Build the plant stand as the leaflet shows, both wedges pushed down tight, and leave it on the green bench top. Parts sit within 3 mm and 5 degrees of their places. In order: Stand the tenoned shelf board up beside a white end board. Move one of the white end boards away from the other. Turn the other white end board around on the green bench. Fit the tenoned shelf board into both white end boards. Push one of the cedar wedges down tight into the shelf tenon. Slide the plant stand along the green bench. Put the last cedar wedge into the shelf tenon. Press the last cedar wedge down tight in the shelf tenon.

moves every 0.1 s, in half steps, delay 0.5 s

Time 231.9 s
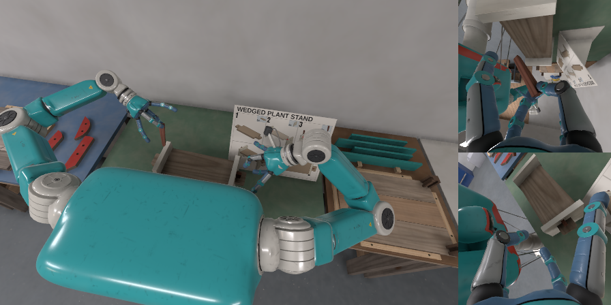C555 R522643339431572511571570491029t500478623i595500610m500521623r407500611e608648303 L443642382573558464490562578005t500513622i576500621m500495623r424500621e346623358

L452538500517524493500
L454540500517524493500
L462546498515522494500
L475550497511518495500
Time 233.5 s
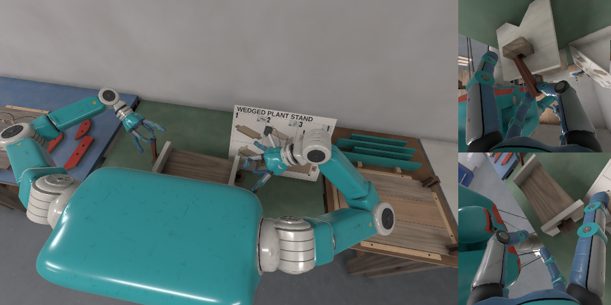C555 R522643339431572511571570491029t500478623i595500610m500521623r407500611e608648303 L428665382567559455520543588005t500513622i576500621m500495623r424500621e342634353

L503508503504500498500
L501504502508500499500
L500498500512500497500
L499496498514500496500
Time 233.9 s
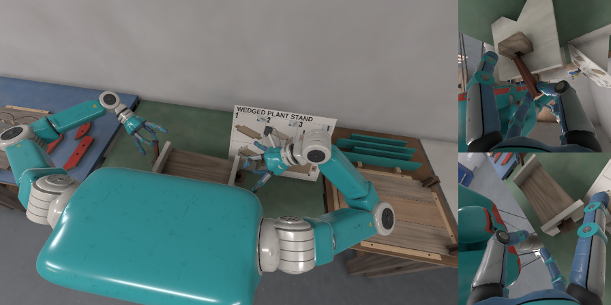C555 R522643339431572511571570491029t500478623i595500610m500521623r407500611e608648303 L431666380571556457518545588005t500513622i576500621m500495623r424500621e342636352

L500496494517500495500
L498496490522500495500
L496494484528500495500
L493492479534500492500
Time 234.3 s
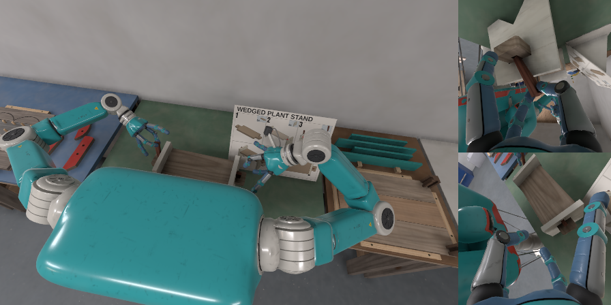C555 R522643339431572511571570491029t500478623i595500610m500521623r407500611e608648303 L432668381571557459518541589005t500513622i576500621m500495623r424500621e342636352

L494494476534500492500
L494498476530500494500
L497510477522500495500
L498518479514500496500
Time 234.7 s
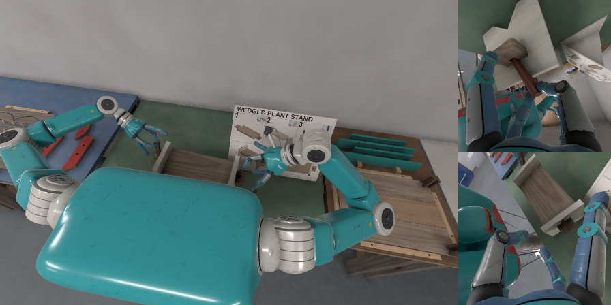C555 R522643339431572511571570491029t500478623i595500610m500521623r407500611e608648303 L432667379573560469520525595005t500513622i576500621m500495622r424500621e338634347

L499514487
hold
L499498498
hold
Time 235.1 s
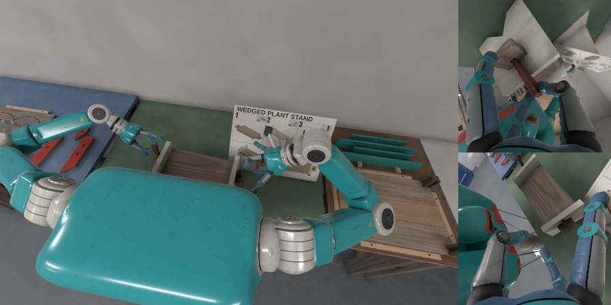C555 R522643339431572511571570491029t500478623i595500610m500521623r407500611e608648303 L431667375576562481520504598005t500513622i576500621m500495622r424500621e333632341

hold
hold
L505514496500500504500
L510528493499500509500
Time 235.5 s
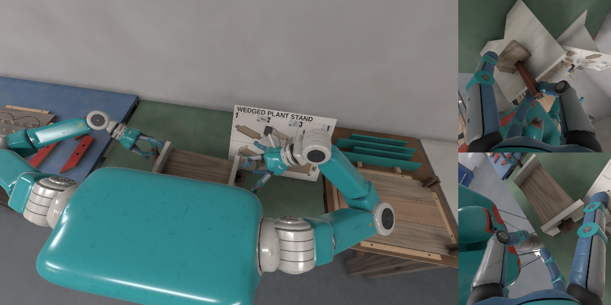C555 R522643339431572511571570491029t500478623i595500610m500521623r407500611e608648303 L431670373577562484520500598005t500513622i576500621m500495622r424500621e331632338

L508528494499500509500
L505522496
L502516495
L500514496
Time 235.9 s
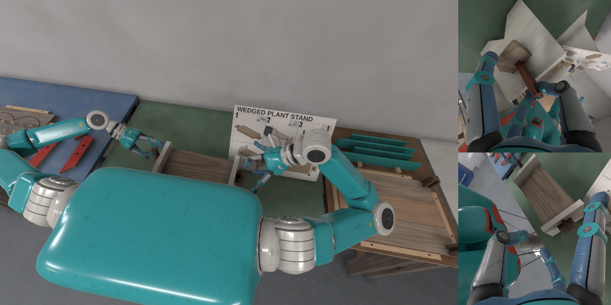C555 R522643339431572511571570491029t500478623i595500610m500521623r407500611e608648303 L431671373576563484520500598005t500513622i576500621m500495622r424500621e332632338

L499508498
hold
hold
hold
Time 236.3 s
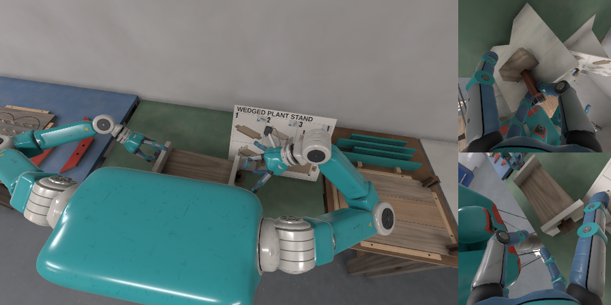C555 R522643339431572511571570491029t500478623i595500610m500521623r407500611e608648303 L432677372574566484520501598005t500513622i576500621m500495622r424500621e333634340

L499502498
L499506498
L499508498
L499506498
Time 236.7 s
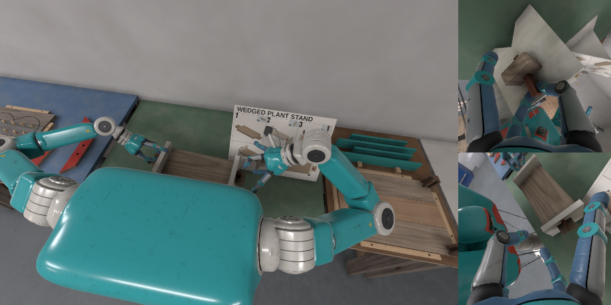C555 R522643339431572511571570491029t500478623i595500610m500521623r407500611e608648303 L432678372574566484520501598005t500513622i576500621m500495622r424500621e333635340

L499506498m500530473
hold
hold
hold
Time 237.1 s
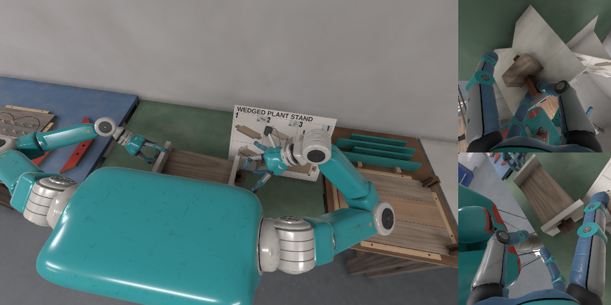C555 R522643339431572511571570491029t500478623i595500610m500521623r407500611e608648303 L432679372574566484520501598005t500513622i576500621m500495622r424500621e333636340

L499506498
hold
hold
hold
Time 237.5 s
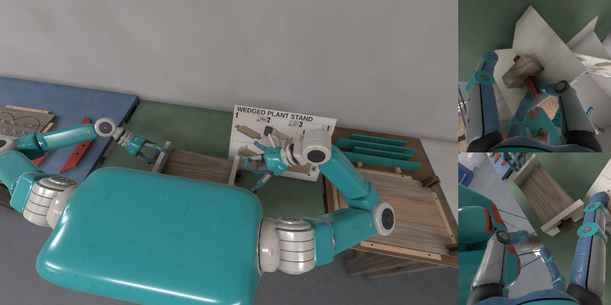C555 R522643339431572511571570491029t500478623i595500610m500521623r407500611e608648303 L432680372574565484520501598005t500513622i576500621m500495622r424500621e333636340

hold
hold
L499502498
L499498498
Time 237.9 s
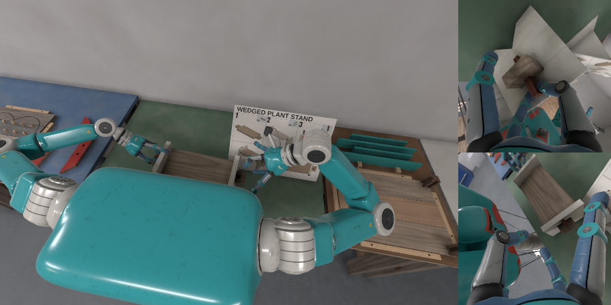C555 R522643339431572511571570491029t500478623i595500610m500521623r407500611e608648303 L432680372574565484520501598005t500513622i576500621m500495622r424500621e333636340

L499496498
L499494498
L499492498
hold
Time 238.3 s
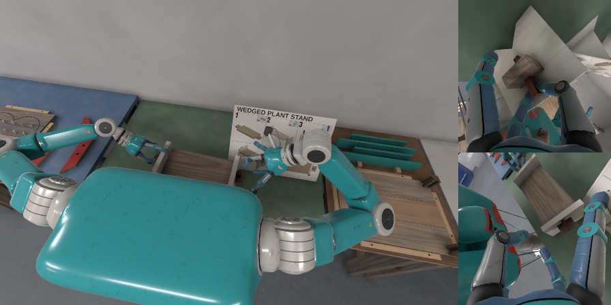C555 R522643339431572511571570491029t500478623i595500610m500521623r407500611e608648303 L432680372574565484520501598005t500513622i576500621m500495622r424500621e333636340

L500492500
hold
hold
hold
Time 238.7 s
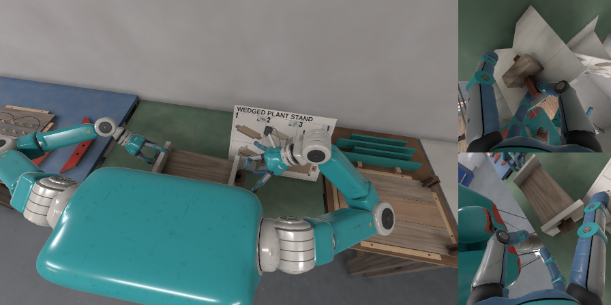C555 R522643339431572511571570491029t500478623i595500610m500521623r407500611e608648303 L432679372574566484520502598005t500513622i576500621m500495622r424500621e333636340

L501480497
L501468497
L501486497
L499514498
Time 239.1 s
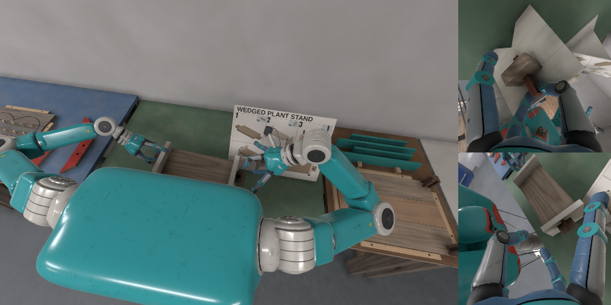C555 R522643339431572511571570491029t500478623i595500610m500521623r407500611e608648303 L432678372574566484520501598005t500513622i576500621m500495622r424500621e333635340

L499522498
L502514499
L502508499
L499508498
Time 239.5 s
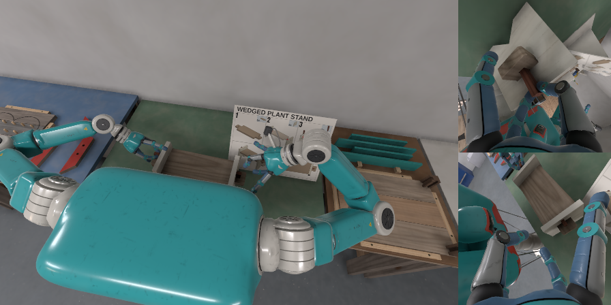C555 R522643339431572511571570491029t500478623i595500610m500521623r407500611e608648303 L432675372574566484520501598005t500513622i576500621m500495622r424500621e333633340

hold
hold
hold
L499502498
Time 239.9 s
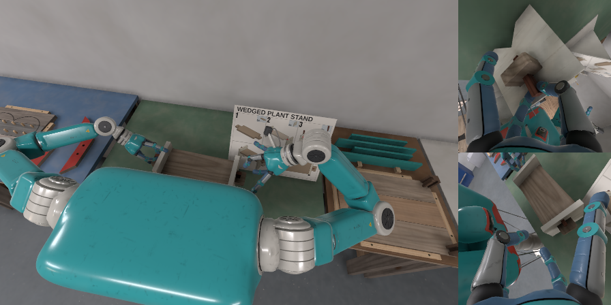C555 R522643339431572511571570491029t500478623i595500610m500521623r407500611e608648303 L432679372574566484520501598005t500513622i576500621m500495622r424500621e333636340

L499504498
L499506498
hold
L499506498
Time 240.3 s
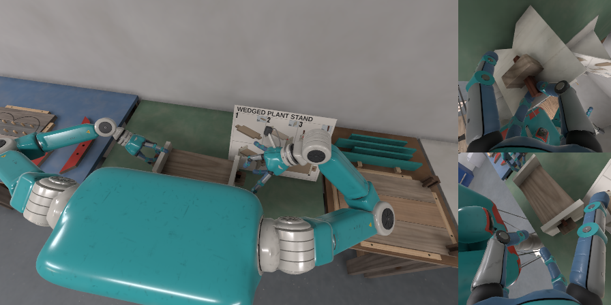C555 R522643339431572511571570491029t500478623i595500610m500521623r407500611e608648303 L432679372574566484520501598005t500513622i576500621m500495622r424500621e333636340

hold
hold
hold
Lt500476483m500530474
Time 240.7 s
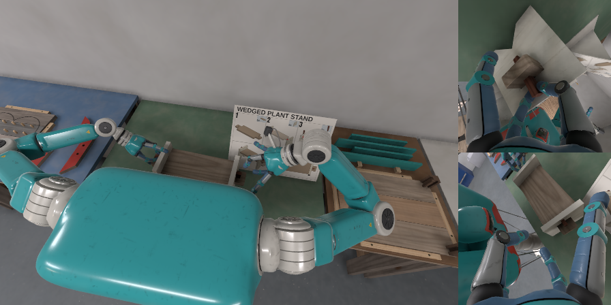C555 R522643339431572511571570491029t500478623i595500610m500521623r407500611e608648303 L432680372574565484520501598005t500513622i576500621m500495622r424500621e333636340

hold
hold
L499502498
hold
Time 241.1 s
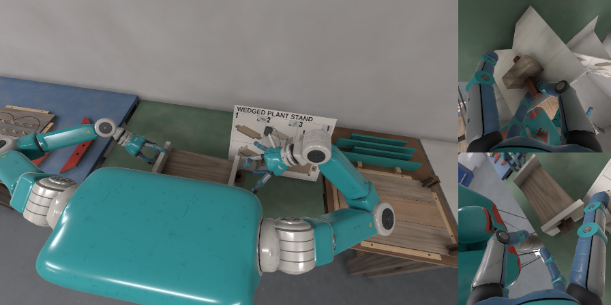C555 R522643339431572511571570491029t500478623i595500610m500521623r407500611e608648303 L432680372574565484520501598005t500513622i576500621m500495622r424500621e333636340

L499500498
L499498498
hold
hold
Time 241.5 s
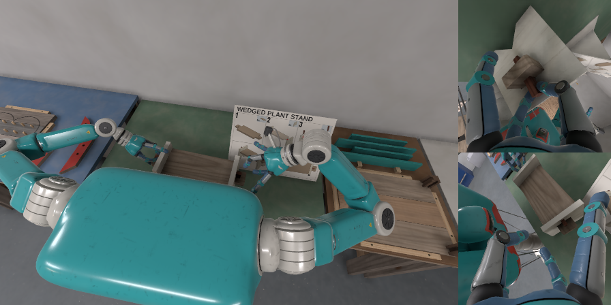C555 R522643339431572511571570491029t500478623i595500610m500521623r407500611e608648303 L432680372574565484520501598005t500513622i576500621m500495622r424500621e333636340

hold
hold
hold
hold
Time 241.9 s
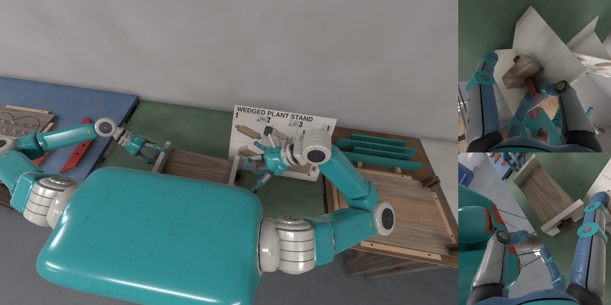C555 R522643339431572511571570491029t500478623i595500610m500521623r407500611e608648303 L432680372574566484520501598005t500513622i576500621m500495622r424500621e333636340

hold
L499496498
hold
L500494500
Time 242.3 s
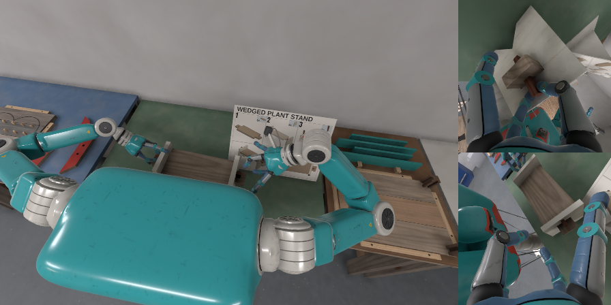C555 R522643339431572511571570491029t500478623i595500610m500521623r407500611e608648303 L432680372574566484520501598005t500513622i576500621m500495622r424500621e333636340

hold
hold
L501494497
hold
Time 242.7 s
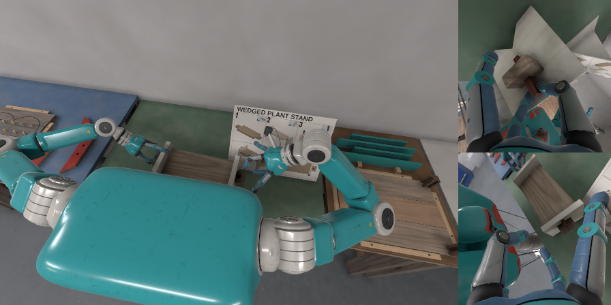C555 R522643339431572511571570491029t500478623i595500610m500521623r407500611e608648303 L432680372574566484520502598005t500513622i576500621m500495622r424500621e333636340

hold
R501498497 L500494500
hold
hold
hold
